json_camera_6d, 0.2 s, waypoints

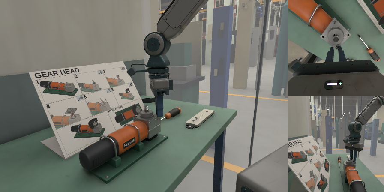R 53 54 604, 6 96 27, -9 -27 96, 14. Base. Camera 313, -6 -97 -25
{"arm": {"position": [0.053, 0.054, 0.604], "rotation": [-0.995, 0.077, -0.070, -0.089, -0.268, 0.959], "gripper": 0.014}, "base": [0.000, 0.000, 0.000]}

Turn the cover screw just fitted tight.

{"arm": {"position": [0.044, 0.051, 0.615], "rotation": [-0.994, 0.080, -0.072, -0.090, -0.245, 0.965], "gripper": 0.012}, "base": [-0.001, 0.000, 0.005]}
